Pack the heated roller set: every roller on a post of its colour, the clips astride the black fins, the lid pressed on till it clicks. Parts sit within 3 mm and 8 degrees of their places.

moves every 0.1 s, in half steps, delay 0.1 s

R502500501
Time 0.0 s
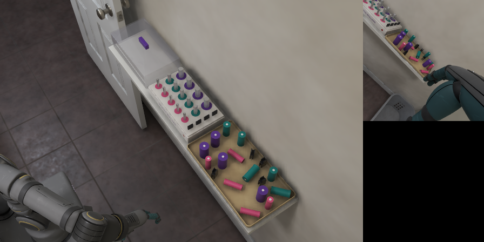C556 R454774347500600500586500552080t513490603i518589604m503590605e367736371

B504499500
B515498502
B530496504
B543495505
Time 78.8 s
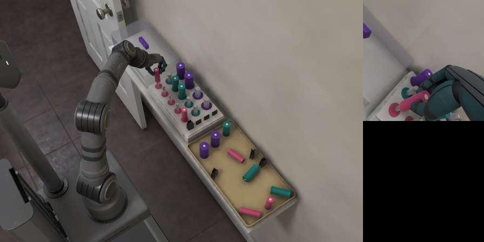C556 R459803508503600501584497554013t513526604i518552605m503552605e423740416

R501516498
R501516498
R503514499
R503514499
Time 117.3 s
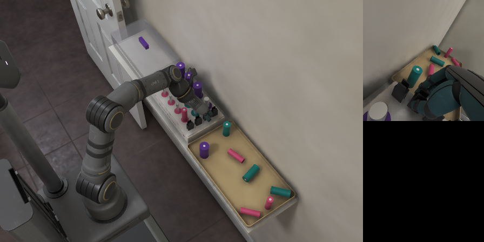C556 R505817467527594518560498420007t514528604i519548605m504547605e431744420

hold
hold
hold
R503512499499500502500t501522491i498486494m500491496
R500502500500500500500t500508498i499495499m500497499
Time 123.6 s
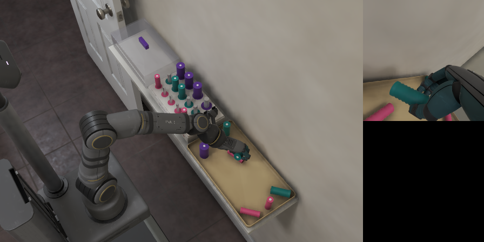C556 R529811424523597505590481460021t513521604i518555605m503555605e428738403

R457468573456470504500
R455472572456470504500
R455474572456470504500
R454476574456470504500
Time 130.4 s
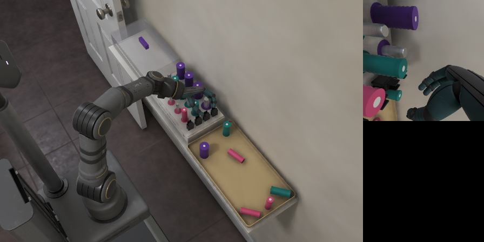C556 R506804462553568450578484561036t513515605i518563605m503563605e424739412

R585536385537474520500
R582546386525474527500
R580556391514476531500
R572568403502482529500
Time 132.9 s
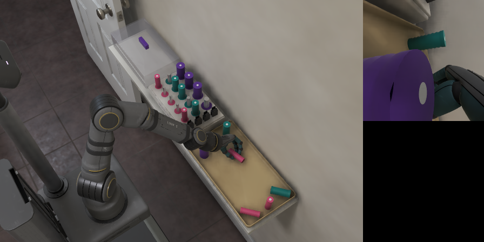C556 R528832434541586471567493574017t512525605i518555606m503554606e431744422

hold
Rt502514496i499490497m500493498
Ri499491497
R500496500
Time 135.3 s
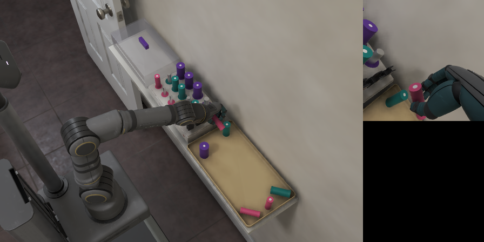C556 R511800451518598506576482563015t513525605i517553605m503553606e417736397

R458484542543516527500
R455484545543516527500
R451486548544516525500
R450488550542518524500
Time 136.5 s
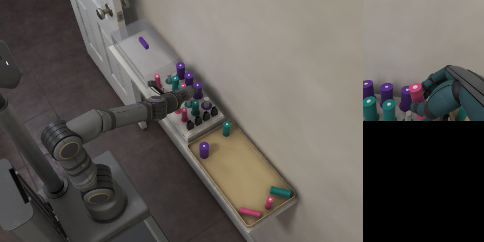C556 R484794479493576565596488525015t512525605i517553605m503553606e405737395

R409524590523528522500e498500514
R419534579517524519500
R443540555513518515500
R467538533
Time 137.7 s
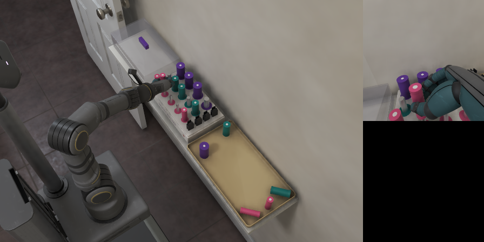C556 R465802497496562578600500504015t512525605i517553605m503553606e410736398

R503508493512500493500
R503510495512500493500
R502512496
R501514498
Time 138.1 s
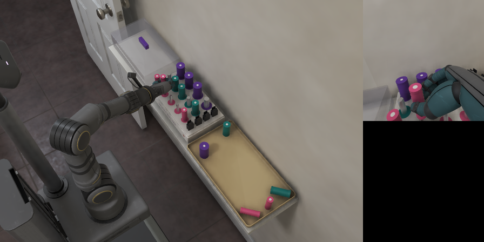C556 R466803497499559581600497504015t512525605i517553605m503553606e411736398

R500516500
R500518500
R502516501
R503516499
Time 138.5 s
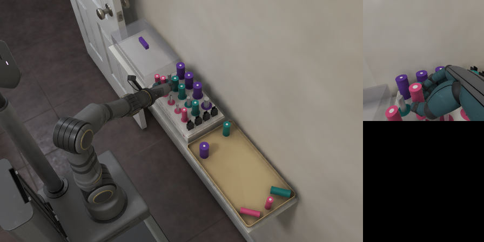C556 R466806497499557582600496504015t513525605i517553605m503553606e413736399

R503516499
R503516499i500492498m500494497
R503516499
R503516499
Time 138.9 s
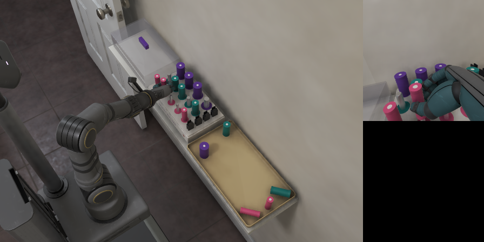C556 R466808497499557582600496504015t513525605i518553605m503552605e415736400

R503516499
R503516499
R501514498
R501516498
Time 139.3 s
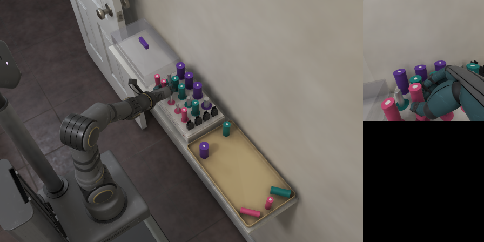C556 R466811497499557582600496504015t513525605i518553605m503552605e417736401

R503516499
R503516499
R503516499
R503514499
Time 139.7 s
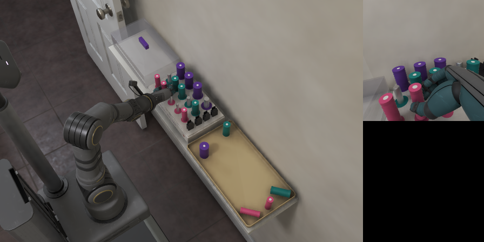C556 R466813497499557582600496504015t513525605i518553605m503552605e419736402

hold
hold
hold
hold
R503498499t500511497i500494499m501496499
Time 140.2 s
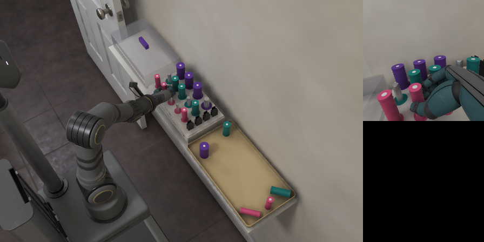C556 R466815497499557582600496504015t513525605i518553605m503552605e421737403

Rt500504499i500498499m500499499
R500496500t500499500i500501500m500501500
R500490500t500499500i500501500
R500464500t500499500i500502500m500502500
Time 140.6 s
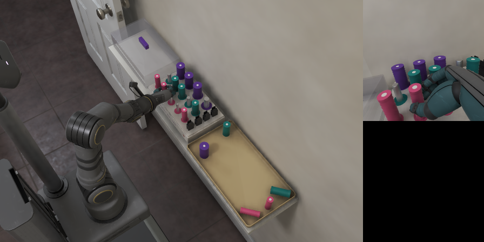C556 R466815497499557582600496504017t513524605i518554605m503553605e420737403

R503436499t500498500i500503500m500503500
R507404494497498501500t500494500i500506500m500506500
R512390484493496501500t500492500i500508500m500509500
R526408459481490502500
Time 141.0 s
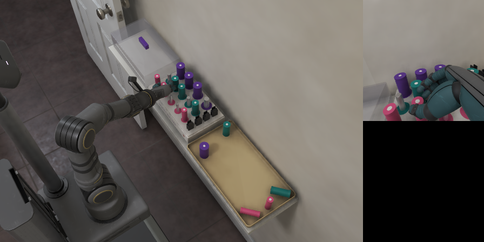C556 R466807497499558582600496504023t513521605i518557605m503556605e414736399

R542438434471484502500
R556468414462480502500
R565486403457478502500
R569496395453476502500
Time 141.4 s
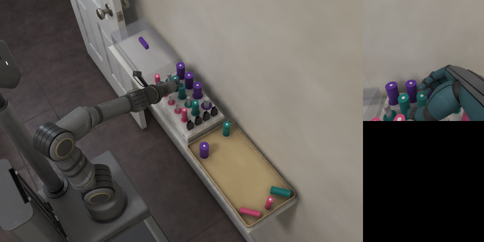C556 R472796487493569572599498512036t513515605i518563605m503563605e400737395

R571500390453476500500
R573502386453474498500
R576504385453474496500
R577506384455472492500
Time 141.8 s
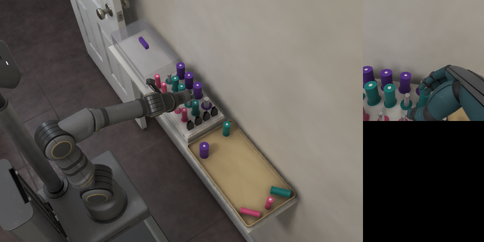C556 R483796470485585551597502525036t513515605i518563605m503563605e400737396

R577508382456472490500
R577510379458470487500
R577512379461470484500
R577514379463468480500
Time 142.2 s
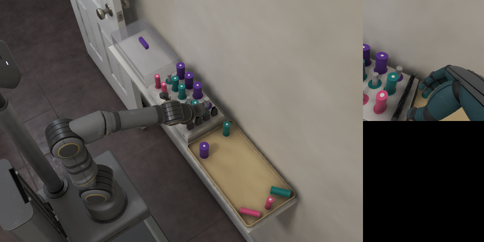C556 R493797453484594531593504537036t513515605i518564605m503563605e407736396

R577516379465468479500
R576518381467466476500
R574520380470466475500
R571522381473464472500
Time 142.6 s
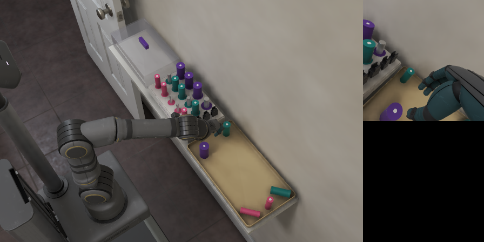C556 R506800432492599509584502554036t513515605i518564605m503563605e414736395

R570522383476464471500
R567524386479462470500
R565526389481462469500
R563530393484462468500
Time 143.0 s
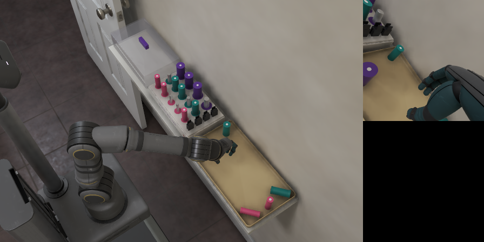C556 R517804414507600496572498569036t513515605i518564605m503563605e421736394

R563532395484462468500
R560534396487462467500
R558536399487460467500
R557542403487460467500
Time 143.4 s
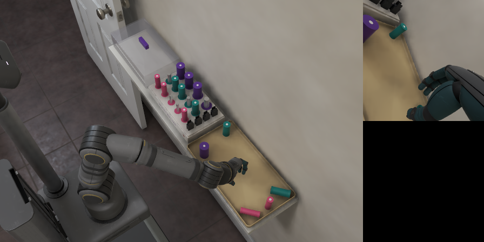C556 R527808398524597492556493582036t513515605i518564605m503563605e430738392

R553550406487462467500
R548560416486464469500
R540566428487468472500e560536451
R527566451489474477500
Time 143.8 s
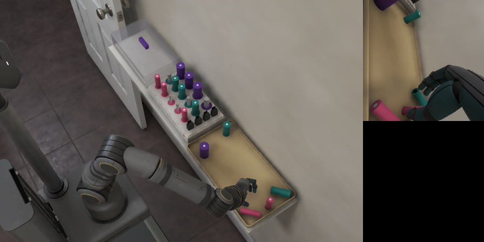C556 R536816384541591492537491592036t513515605i518564605m503563605e441742386

R515560472492482485500
R508542488
hold
hold
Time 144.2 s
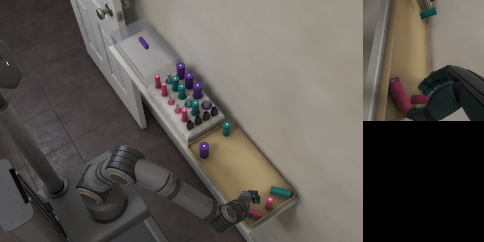C556 R539824379549587493527492596036t513515605i518564605m503563605e447746381

R500502500498500499500
hold
hold
R499516502t500506500i500497500m501497500
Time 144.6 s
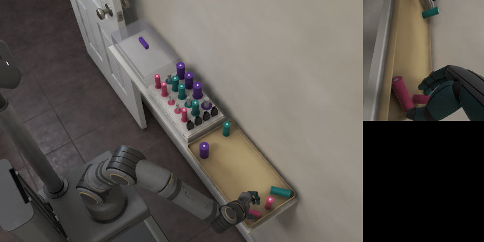C556 R539825379550587493527493596036t513515605i518564605m503563605e448746380

R499532502t500508500i500495500m501495500
R499542502i500495500
R499540502t500507499i500495500m500495500
R499528502t500505500i500495500m500495500
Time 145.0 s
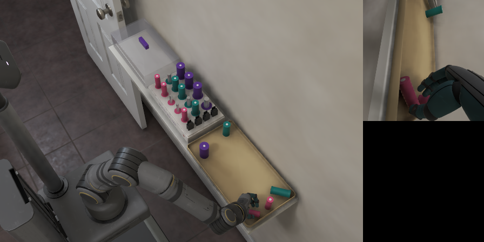C556 R539829379550587492527493596025t513521605i518559605m504559605e449747380

Rt500505500i500495500m500495500
Rt500504500i500494500m500495500
Rt500502499i500498500m500499500
Rt501508498i499496499m500498499
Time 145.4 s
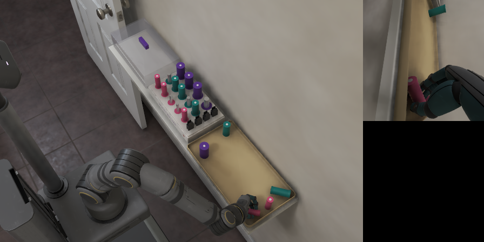C556 R539832379550586492527493596017t512525605i518554606m504555606e450748379

R501502498500500500500t502513496i499493497m500497498
Rt502514495i499491497m500495498
Rt502514495i500491497m500494498
hold
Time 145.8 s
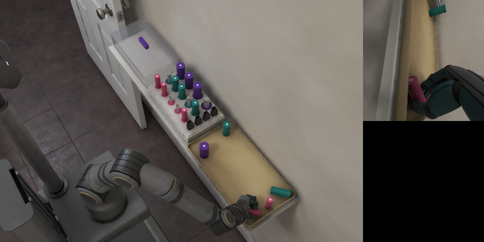C556 R539832379550586493527493596015t512527604i518554605m503555605e450748379

Rt502513496
R502496501
R503474504
R505452513500504500500
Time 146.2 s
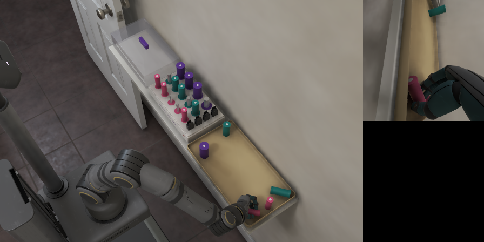C556 R539832379550586493527493596015t512527604i518554605m503555605e450748379

R514450551500516500500
R524466591500530500500
R531494618500540500500
R530516620500540500500
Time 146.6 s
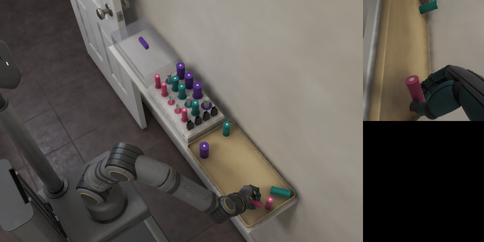C556 R541826387549586488535493593015t513527604i518554605m503554605e447745383

R519534586500530500500
R509544551500518500500
R503536521
hold
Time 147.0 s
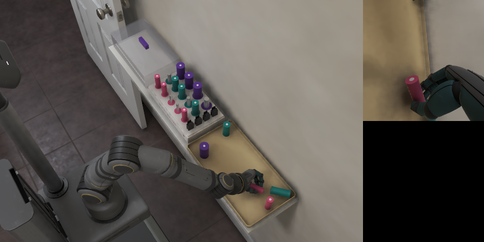C556 R544829399547586481549493587015t513527604i518554605m503554605e447745388

hold
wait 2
Rt500510497i499493498m500496499
Rt500503499i500498499m500499499
Rt500499500i500501500m500501500
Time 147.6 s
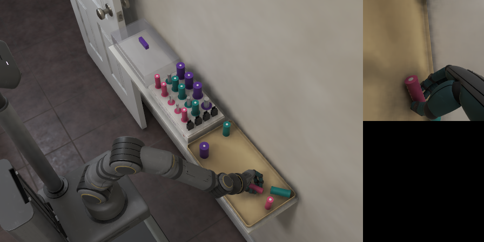C556 R544832400547586480550493586015t513526604i518554605m503554605e448745387

Rt500499500i500501500m500501500
Rt500498500i500502500m500502500
Rt500498500i500502500m500503500
Rt500493500i500506500m500506500
Rt500492500i500509500m500507500
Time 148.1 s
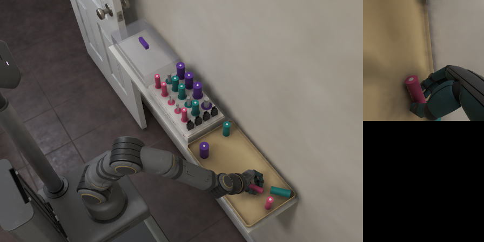C556 R544832400546586480550493586020t512524604i518556605m503557605e448745387

Rt500493500i500509500m500505500
Rt501495500i500504500
Rt501496500i500499500
Ri500498500
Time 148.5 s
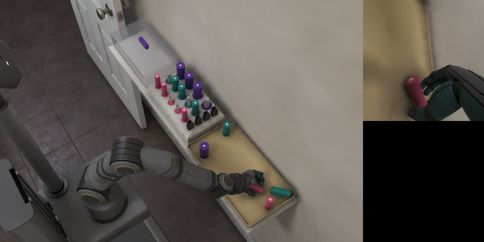C556 R544832400546586480550493586035t512516604i518565605m503563605e448745387

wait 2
R502500501
hold
R502498501
R502492501
R499484502
R490470507t500501500
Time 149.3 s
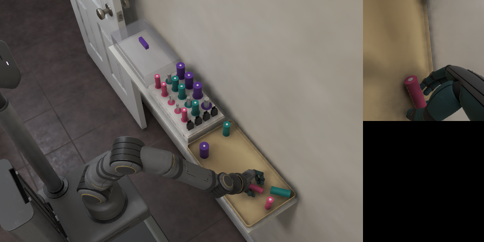C556 R544832400546586480550493586037t513514604i518564605m503563605e448745387

R478458514500498500500
R467462520500496500500
R462476524500494500500
R469490519
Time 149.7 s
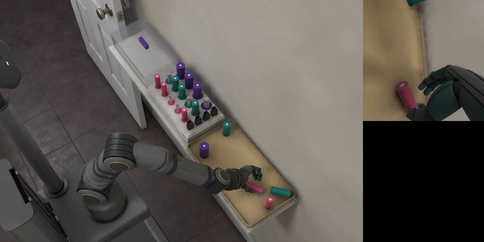C556 R541826402547586481549493587036t513515604i518564605m503563605e444743389

hold
hold
hold
hold
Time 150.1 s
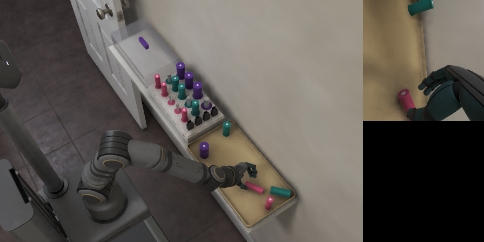C556 R538825404547586482548493588036t513515604i518564605m503563605e441741390

hold
hold
hold
hold
R501500503
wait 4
R501514498t500505500i500495500m500496500
R503528499
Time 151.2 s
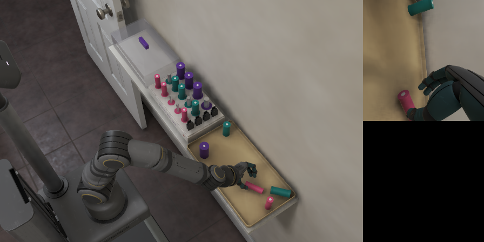C556 R538825404547586482548493588036t513515604i518564605m503563605e441741390

R503538499i500495500m500496500
R503538499t500504500i500495500m500496500
R500528500t500504500i500495500m500496500
Ri500495500m500496500
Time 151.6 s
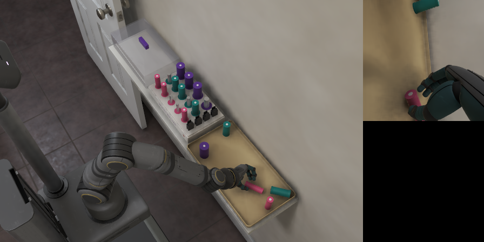C556 R538829404547586482548493588027t513519604i518558605m503559605e443743389

R500506500500502500500t500504500i500495500m500496500
Rt500504500i500495500m500496500
Rt500499500m500496500
Ri500499499m500496500
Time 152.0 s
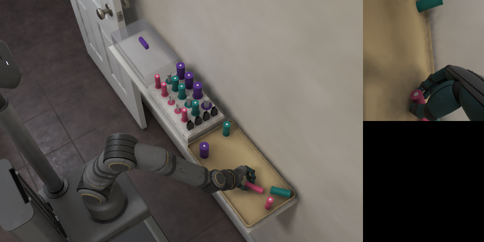C556 R538832404547586481548493587018t513523605i518553606m503554605e444743389

Rt500504499i500496499m501500500
Rt501511498i499494499m500500499
Rt501516496i499491498m500499499
Rt501515496i499490497m500496499
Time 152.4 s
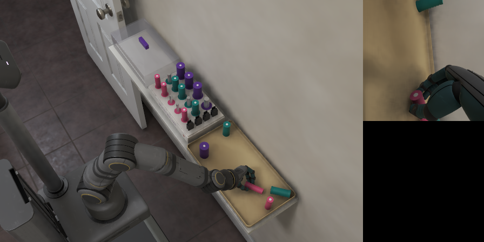C556 R538832404547586481548493587017t513523604i518552606m504553605e444743389

R502496501502500501500t502515496i500489496m500495499
R502474501505502504500t502513497m500496499
R501444503511504510500t502511497i500491497
R494408513520508518500t501511497i499493497m500498499
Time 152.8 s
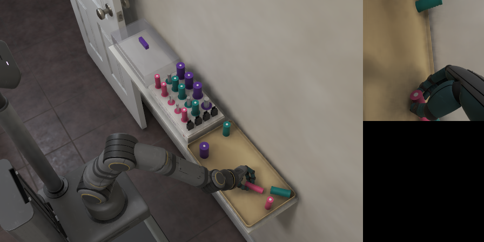C556 R538831404546587482549492587015t512524605i518551606m503552605e444743389

R484386525528512524500
R470378541532518530500t502511497
R457382555534520531500
R445392571535520534500
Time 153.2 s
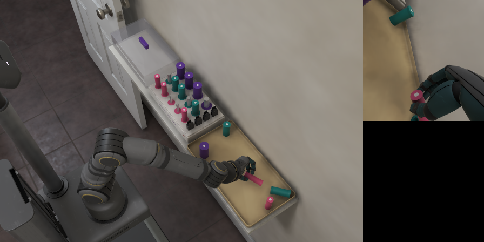C556 R536816408537593491554487583015t513524605i518552605m503553605e437740391

R435406582535520534500
R429420590538520533500t501512497i499491498m501497499
R424432597538520533500t501513496i499490497
R421444602538520533500t501514496i500489497m500496499
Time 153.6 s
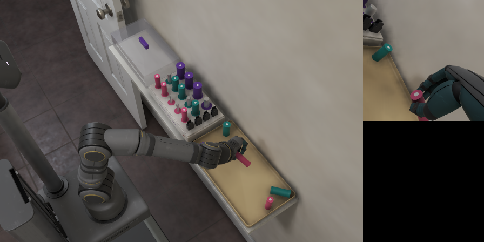C556 R527802418522598503563483576015t513524604i518552605m503552605e427737394

R420454606538520533500m500496498
R419462608538520533500
R416470609538518533500t502514496
R413478610538518533500
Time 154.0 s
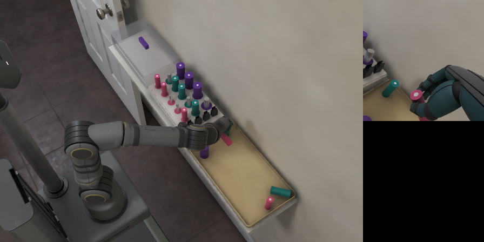C556 R513793436505597523575481563015t513524604i519551606m503552605e418736395

R412484611536518532500
R412488611536518532500
R414494612536518532500
R412500611538518533500
